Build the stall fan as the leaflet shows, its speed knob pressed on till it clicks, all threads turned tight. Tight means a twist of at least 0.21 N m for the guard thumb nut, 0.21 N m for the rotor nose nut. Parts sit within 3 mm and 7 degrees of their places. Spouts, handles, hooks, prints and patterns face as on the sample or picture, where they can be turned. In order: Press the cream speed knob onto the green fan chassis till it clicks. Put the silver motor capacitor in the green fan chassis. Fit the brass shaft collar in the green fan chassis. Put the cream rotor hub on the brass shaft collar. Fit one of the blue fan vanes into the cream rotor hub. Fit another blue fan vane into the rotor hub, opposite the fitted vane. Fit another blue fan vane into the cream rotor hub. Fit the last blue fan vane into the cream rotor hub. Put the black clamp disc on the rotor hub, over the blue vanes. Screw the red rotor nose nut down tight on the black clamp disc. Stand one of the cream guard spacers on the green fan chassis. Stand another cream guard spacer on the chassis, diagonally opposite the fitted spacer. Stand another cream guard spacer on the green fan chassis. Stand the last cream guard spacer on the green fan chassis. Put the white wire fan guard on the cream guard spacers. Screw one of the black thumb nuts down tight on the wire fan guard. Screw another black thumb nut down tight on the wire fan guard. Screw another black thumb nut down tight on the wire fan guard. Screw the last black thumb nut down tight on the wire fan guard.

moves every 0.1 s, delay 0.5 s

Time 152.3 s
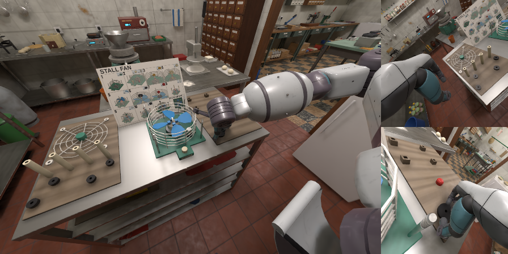C545 R537622360499600500558501581027t524525634i524592636m509554593e630533335 L344553268500600501519501402018t521469653i523416655m509446593e355539136 E467545

Rm500500496
Rt501509498i501491498m500500496
hold
R500495500m500500496e502496500
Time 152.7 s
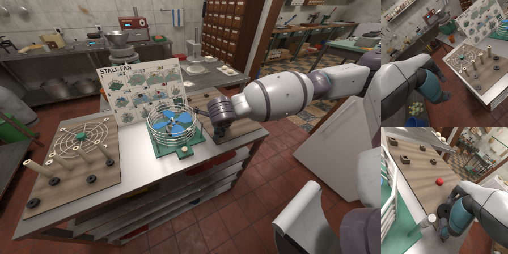C545 R537622360499600499558501581026t524526635i525590635m509554589e630533335 L344553268500600501519501402018t521469653i523416655m509446593e355539136 E467545

R500486500500499500500e503495498
R500474500e507494493
R500464499500498500500t501509497m500502498e510494491
R499455500500497500500e511492490
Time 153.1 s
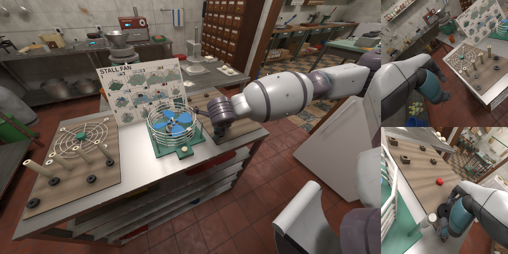C545 R537622360499600499558501581026t524526634i525590635m509554584e630533335 L344553268500600501519501402018t521469653i523416655m509446593e355539136 E467545

R499451500500496500500
R494450501500496500500
R486451501500495499500
R475459502500495499500
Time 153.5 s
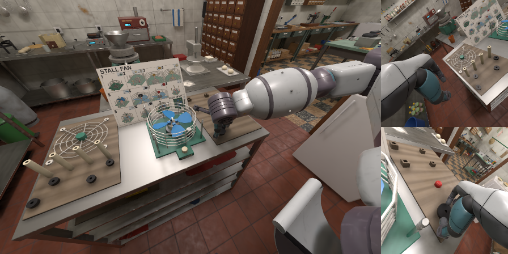C545 R537616360499600500557501582026t524526634i525590635m509554580e632532334 L344553268500600501519501402018t521469653i523416655m509446593e355539135 E467545

R462471503500495500500e468471523
R453485505500495500500
R449498505500495500500
R449508504499496500500
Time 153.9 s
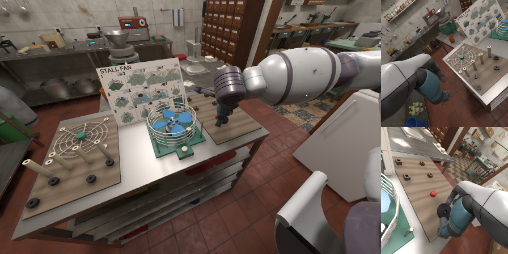C545 R536596360499600500553501585026t524526634i525590635m509556579e635528330 L344553268500600501519501402018t521469653i523416655m509446593e355539136 E467545

R449512504500496500500
R450513504500496500500e448487523
R450513504500496501500
R452511504500496501500
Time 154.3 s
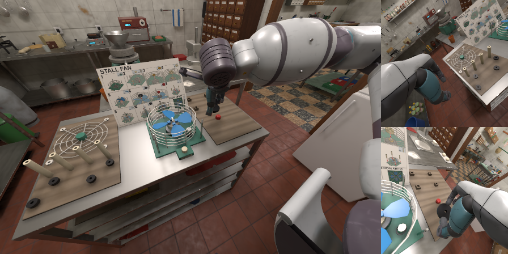C545 R521583362499600501547500589026t524526634i525590635m509556579e623518339 L344553268500600501519501402018t521469653i523416655m509446593e355539136 E467545

R457511504500497501500
R466510503501498501500
R476509502501498501500
R486508501
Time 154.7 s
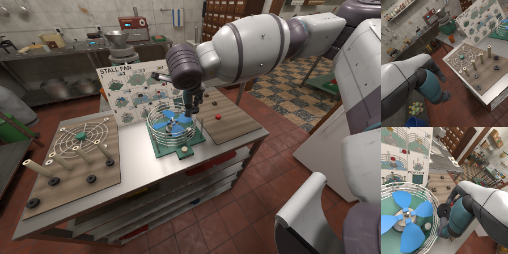C545 R500587363500600500541500591026t524526634i525590635m509556579e600512350 L344553268500600500519500402018t521469653i523416655m509446593e355539136 E467545

R494507501500499501500
R499506501
R500504501
R500503500
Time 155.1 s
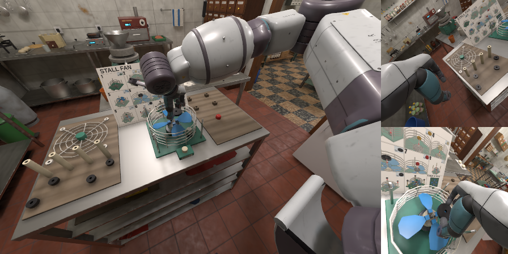C545 R482592365500600500537500593026t524526634i525590635m509556579e582510357 L344553268500600501519501402018t521469653i523416655m509446593e355539136 E467545

hold
hold
hold
hold
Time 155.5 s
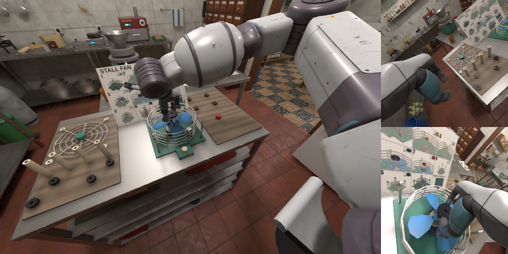C545 R478595365500600500536500593026t524526634i525590635m509556579e577512358 L344553268500600501519501402018t521469653i523416655m509446593e355539136 E467545

hold
hold
hold
R501503500
R501505500500499500500e500500500
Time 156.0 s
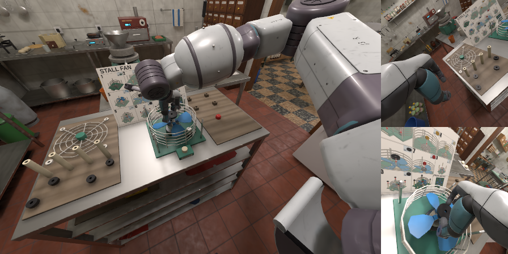C545 R478596365499600500536500593026t524526634i525590635m509556579e577512358 L344553268500600501519501402018t521469653i523416655m509446593e355539136 E467545

R501507500e499499500
R500507500
R500506500
R499504500
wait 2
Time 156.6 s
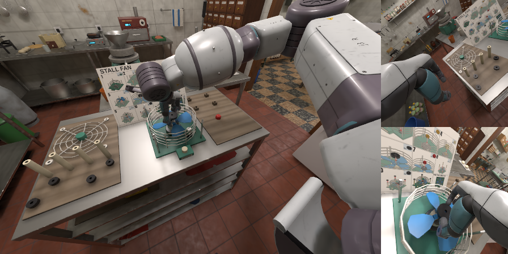C545 R478598365500600500535500594026t524526634i525590635m509556579e577513358 L344553268500600501519501402018t521469653i523416655m509446593e355539136 E467545

hold
R501504500
R500509500
R500510500
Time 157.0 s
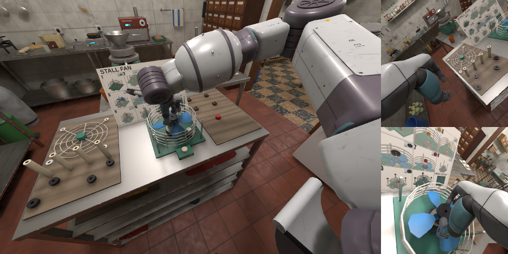C545 R478600365499600500535500594026t524526634i525590635m509556579e577513358 L344553268500600501519501402018t521469653i523416655m509446593e355539136 E467545

R500508500
R500505500
R500504500
hold
hold
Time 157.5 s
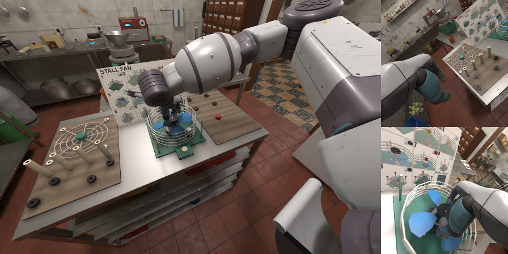C545 R478603365500600500535500594026t524526634i525590635m509556579e577514359 L344553268500600501519501402018t521469653i523416655m509446593e355539136 E467545

hold
R500501500
Rt500507498i501493498
Rt500502500i500498500
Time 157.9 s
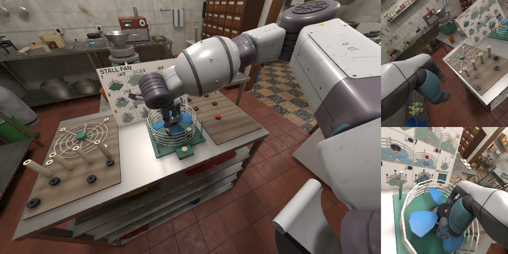C545 R478604365499600500535500594026t524526633i525590635m509556579e576516359 L344553268500600501519501402018t521469653i523416655m509446593e355539136 E467545

Rt500499500i500501500
hold
Rt500499500
Rt500499500i500501500
R500500500t499497503i499503503
Rt500495506i499504505
Rt498495505
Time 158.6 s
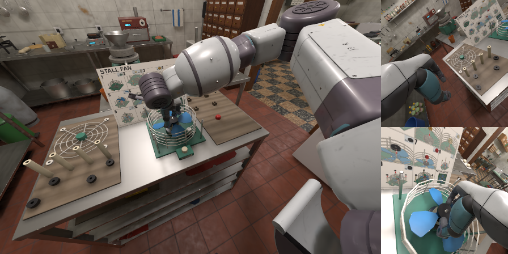C545 R478604365499600500535500594028t524526634i524591636m509556579e576516359 L344553268500600501519501402018t521469653i523416655m509446593e355539136 E467545

Rt499499502m500499506
Rt499501500m500500507
Ri500499500m500500507
Rm500500507
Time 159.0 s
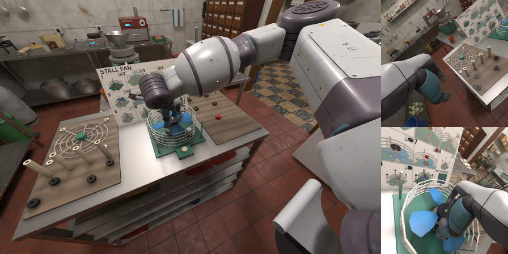C545 R478604365499600500535500594030t524524634i524593636m509556579e576516359 L344553268500600501519501402018t521469653i523416655m509446593e355539136 E467545

Rm500499506
Rm500499505
R500499500
R500492500t501500500
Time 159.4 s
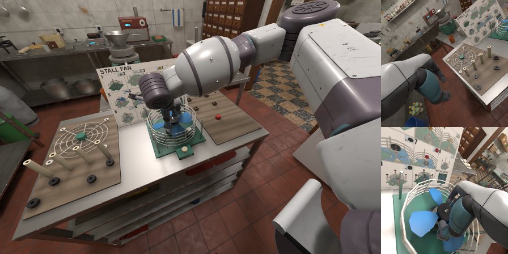C545 R478604365499600500535500594035t523520639i523596640m509555583e576516359 L344553268500600501519501402018t521469653i523416655m509446593e355539136 E467545

R500484500
R500481500m500500501
R500483500
R500487500
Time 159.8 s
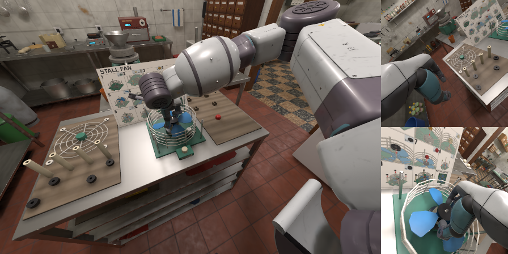C545 R478604365499600500535500594033t523521639i523595640m509554591e576516359 L344553268500600501519501402018t521469653i523416655m509446593e355539136 E467545

R500491500
R500495500
R500497500
hold
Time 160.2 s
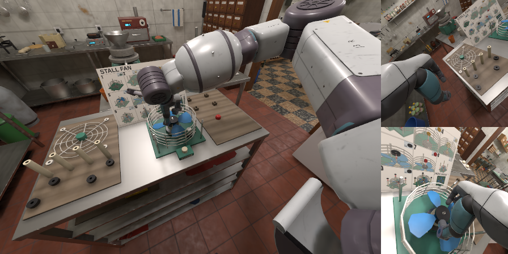C545 R478599365499600500535500594033t524521639i523595640m509554592e577514358 L344553268500600501519501402018t521469653i523416655m509446593e355539136 E467545

hold
hold
Rt500499501i500501502
Rt501493507i500509509m499501514
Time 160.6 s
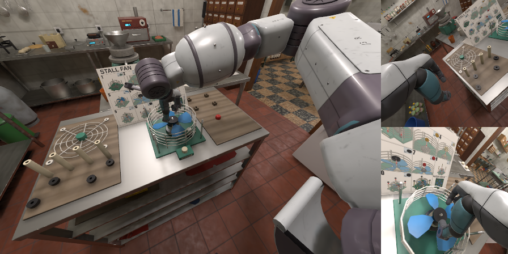C545 R478595365499600500535500594033t524521639i523595640m509554593e578512358 L344553268500600501519501402018t521469653i523416655m509446593e355539136 E467545

Rt503482513i502521514m498515539
Rt499473512i504528510m497551556
Rt496474506i506522503m498565545
Rt500484500i505511499m499552519
Rt498493499m500528501
Rm500515499
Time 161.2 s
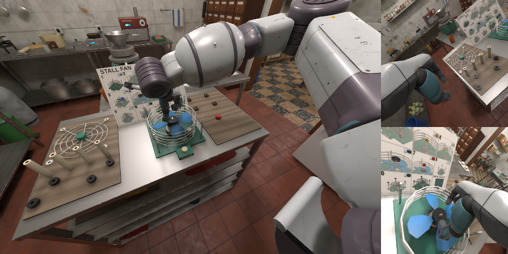C545 R478594365499600500535500594037t524519641i523599644m509554597e578512358 L344553268500600501519501402018t521469653i523416655m509446593e355539136 E467545

Rt498499500i500501500
hold
R500499500t500501500i500495501m500498500
R500492500t500504501i500491501m500494500e501492498
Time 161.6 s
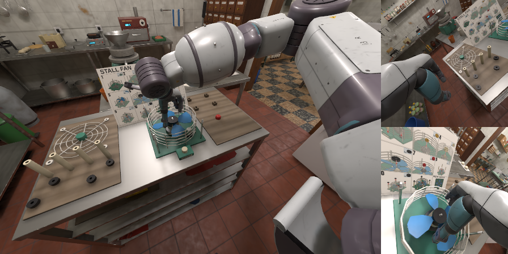C545 R478595365499600500535500594113t523489652i529628654m506616655e578512358 L344553268500600501519501402018t521469653i523416655m509446593e355539136 E467545

R501482501500499500500t500508502i500489501m500491500
R510474504500497500500t500510501i500490500m500490500
R521471508500496500500t500511501i500490500m500489500
R535482513500495500500t500509500i500490500m500489500
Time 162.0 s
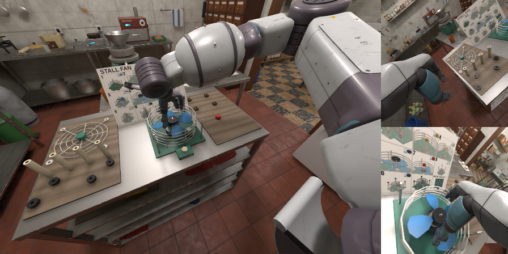C545 R478595365499600500535500594119t521486652i530630653m506630654e578512358 L344553268500600501519501402018t521469653i523416655m509446593e355539136 E467545

R544496517500495500500i500490500m500489500
R549507519500496500500t500503498i500489500m500489500e558515480
R549509520500496500500t500505499i500489500m500489500e557517477
R549509519500496500500t500508500i500489500m500489500e556521474
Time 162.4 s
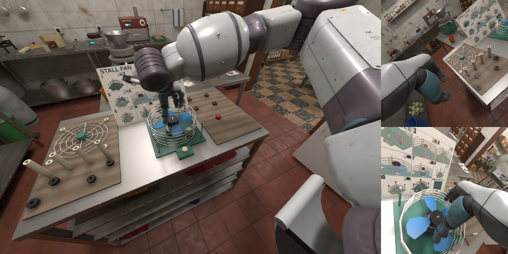C545 R480588366500600500533500594106t521493653i530617655m506621654e582508356 L344553268500600501519501402018t521469653i523416655m509446593e356539136 E467545

R549509519500496500500t500510500i500489500m500489500e553524472
R549510519500496500500t500511500i500495500m500489500e550528470
R548510519500496500500t500511500i500495500m500495500e546532469
R549511519500496500500t500511500i500497500m500495500
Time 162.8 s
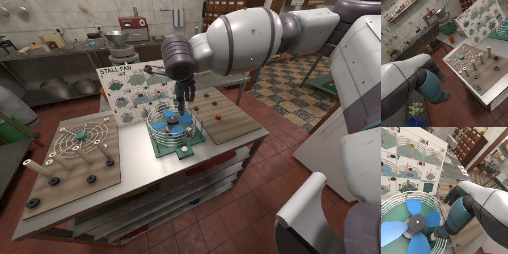C545 R496584372499600500526500596082t522503653i530604655m506607654e603511349 L344553268500600501519501402018t521469653i523416655m509446593e355539135 E467545

R548511519501496500500t500511500i500497500
R542516516501496500500t500501500i500497500m500498500
R533523513501496500500t500499500i500499500
R521524508500497500500t500501500
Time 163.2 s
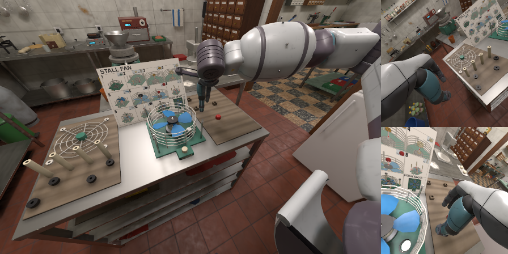C545 R517588381499600500520500598058t522513653i530591655m506593654e626522338 L344553268500600501519501402018t521469653i523416655m509446593e355539135 E467545

R510521505500498500500i500499500
R503516502t500508499i500496499m500498499
R500511500501499500500t500502500i500501500m500499500
R500506499t500501500m500500501
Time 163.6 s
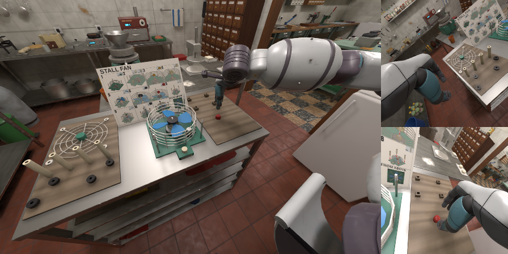C545 R536593388499600500514500599042t522525653i530588655m506588654e642533323 L344553268500600501519501402018t521469653i523416655m509446593e355539136 E467545

R500504500
Rm500501500
hold
hold
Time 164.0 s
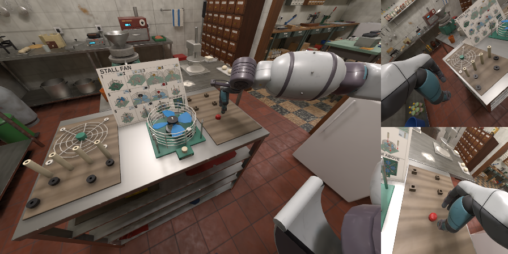C545 R542602391500600500511500599040t522527653i529586654m506588654e646537319 L344553268500600501519501402018t521469653i523416655m509446593e355539136 E467545

hold
hold
hold
hold
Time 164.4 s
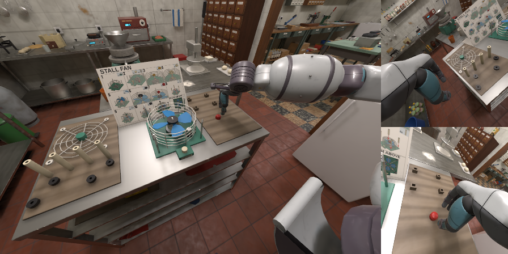C545 R542604391499600500510500600039t522528653i530588655m506588655e646537319 L344553268500600501519501402018t521469653i523416655m509446593e355539136 E467545

R496507500
R491514501
R490520501499499500500
R491521501
R495518500500500500500
R498514500
R500510500
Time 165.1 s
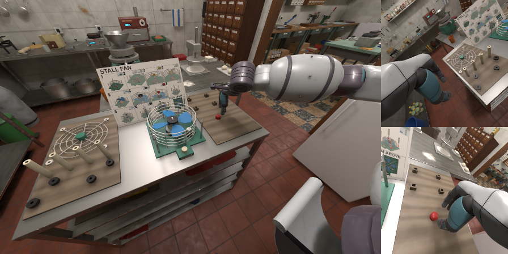C545 R542605391499600501510499600040t522528653i530588655m506588654e646537319 L344553268500600501519501402018t521469653i523416655m509446593e355539136 E467545

R500507500t500501500i500498500m500498500
R500504500t500504500i500496500m500496500
R500503500i500497500m500499500
Rt499500500m500499500
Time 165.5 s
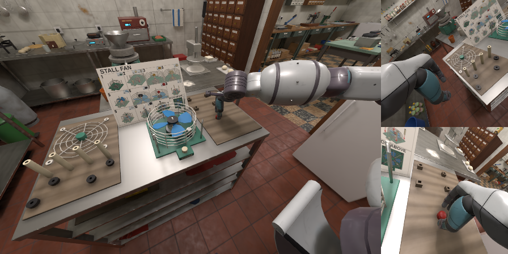C545 R538613391500600500509500600040t522528653i530588655m506588654e643537323 L344553268500600501519501402018t521469653i523416655m509446593e355539136 E467545

Rt500502500i500499500m500498500
Rt500503499i500497499
Rt500501500i500498500m500499500
Rt500503500i500496500m500497500
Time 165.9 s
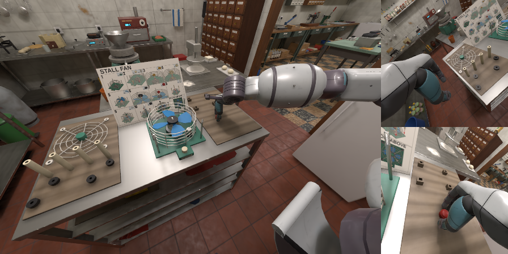C545 R538617391500600500509500600037t522529653i530586655m506586654e642537324 L344553268500600501519501402018t521469653i523416655m509446593e355539136 E467545

Rm500495500
Rt500503500i500495500m500495500
Rt500499500i501500500m500495500
Rt500501500i500499500m500499500
Rt500507499i500497499m500499499
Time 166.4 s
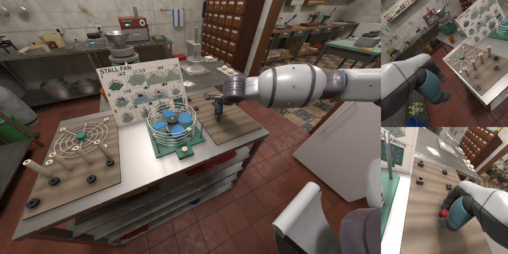C545 R538617391500600500509500600030t522533653i529583654m506584654e642537324 L344553268500600501519501402018t521469653i523416655m509446593e355539136 E467545

Rt501511498i500494499m500498499
Rt500506499i500497499m500499499
Rt500506499i500496499m500498499
Rt500507498i500495498m500497498
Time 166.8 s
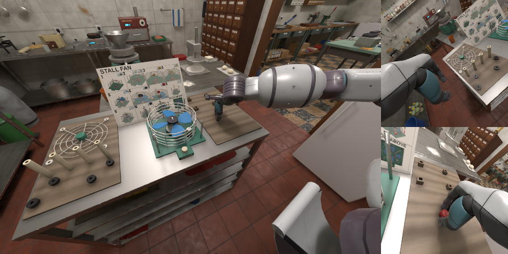C545 R538617391499600500509500600025t522533653i530579655m506579655e642537324 L344553268500600501519501402018t521469653i523416655m509446593e355539136 E467545

Rt500508498
Rt500509498i499494499m500495499
Rt500510498
R500498500
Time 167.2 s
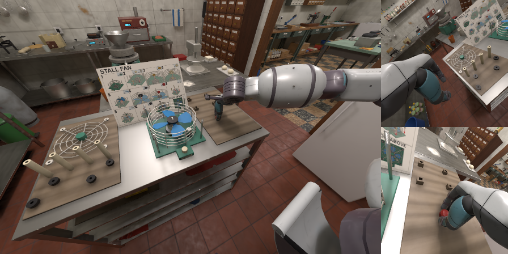C545 R538617391499600500509500600023t522535653i530579655m506579655e642537324 L344553268500600501519501402018t521469653i523416655m509446593e355539136 E467545

R500490500500498500500i500493498
R500480500500496500500
R498467499500492500500t500511497
R494458497500487500500
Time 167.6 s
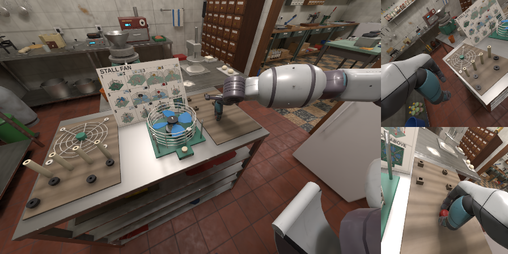C545 R538617391499600500509500600022t522536653i530578654m505579654e642537324 L344553268500600501519501402018t521469653i523416655m509446593e355539136 E467545

R486456494500484500500
R479458491500482500500t500512497i500493498m501495498
R470465488500482500500t500513497i500492498e494489507 Le499500500
R462472485500482500500e487486512
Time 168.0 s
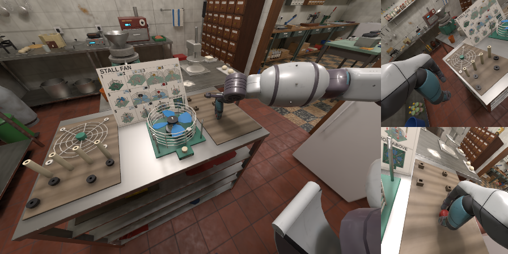C545 R538613391500600500506500600022t522536653i530577654m505579655e643537322 L344553268500600501519501402018t521469653i523416655m509446593e355539135 E467545

R456481482500483500500e482484519
R454488480499484500500e479484521
R452491480499485501500
R452492480499485501500
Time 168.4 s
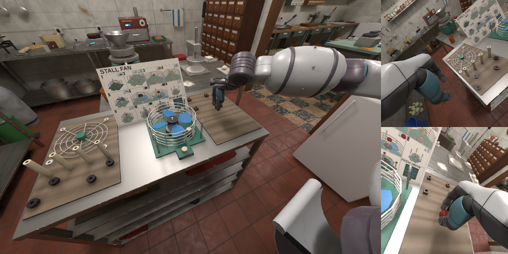C545 R532595389500600500484500599022t522536653i530577654m505579655e645536320 L344553268500600501519501402018t521469653i523416655m509446593e355539136 E467545

R452492479500485501500
R452492480500485501500e470483522
R452493480499485500500e469481522
R454495481500484500500e468483520
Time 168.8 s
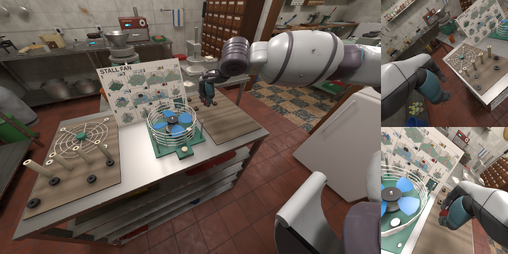C545 R515586381500600501460500592021t522536653i531577655m506579655e638529328 L344553268500600501519501402018t521469653i523416655m509446593e355540136 E467545

R461505483500485501500 Le500498499
R471513487499486501500
R484517493499489501500
R493517497500492501500
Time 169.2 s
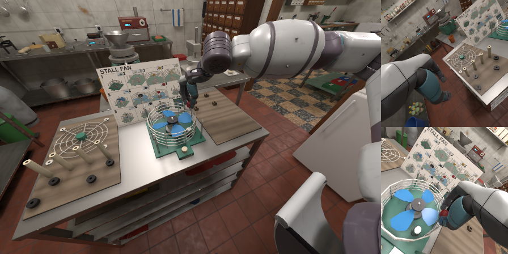C545 R495583372500600500441500581021t522536653i531577655m506579655e626523338 L344553268500600501519501402018t521469653i523416655m509446593e355540136 E467545

R499514500500495501500
R500510500500497501500
R500506500
R500504500500499500500
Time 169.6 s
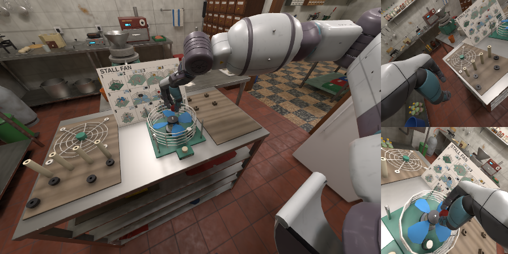C545 R478584365501600500425500566021t522536653i531577655m506579655e614517345 L344553268500600501519501402018t521469653i523416655m509446593e355539136 E467545

hold
hold
hold
hold
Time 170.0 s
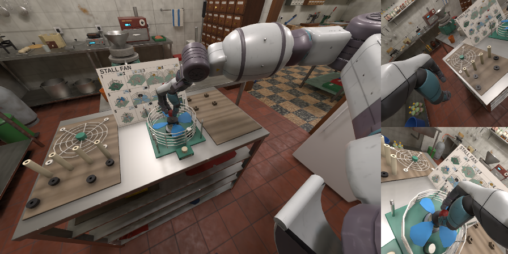C545 R476590364500600500419500559021t522536653i531577655m506579655e612520346 L344553268500600501519501402018t521469653i523416655m509446593e355539136 E467545

hold
hold
hold
R500503500
R500506500
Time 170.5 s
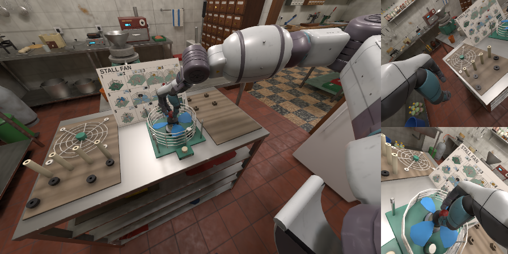C545 R476591364500600500419500558021t522536653i531577655m506579655e613520346 L344553268500600501519501402018t521469653i523416655m509446593e355539136 E467545

R500507500
R500507500
R500506499
R500505499
R500502500
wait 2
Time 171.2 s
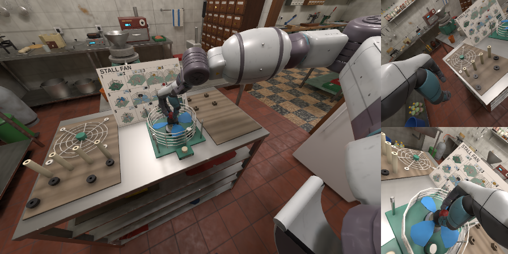C545 R476593364500600500419500558021t522536653i531577655m506579655e612521346 L344553268500600501519501402018t521469653i523416655m509446593e355539136 E467545

R500498500t502513496i499492497
R500495500
R500494500
R500495500
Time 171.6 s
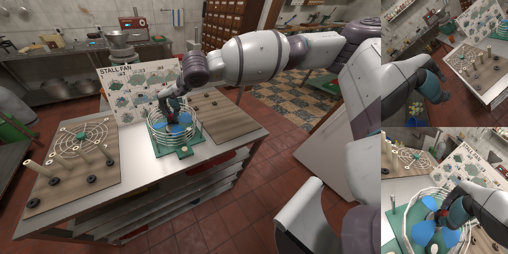C545 R476594364500600500419500558021t522536653i531577655m506579654e612522347 L344553268500600501519501402018t521469653i523416655m509446593e355539136 E467545

R500496500
hold
hold
hold
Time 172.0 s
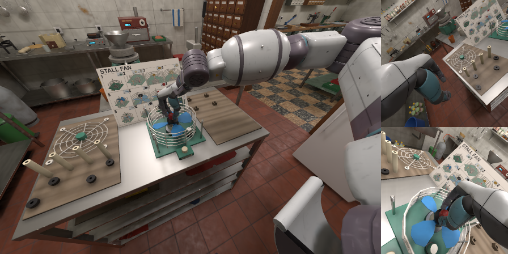C545 R476593364500600500419500558021t522536653i530577654m506579654e612521346 L344553268500600501519501402018t521469653i523416655m509446593e355539136 E467545

hold
R500499500
Rt500513497
hold
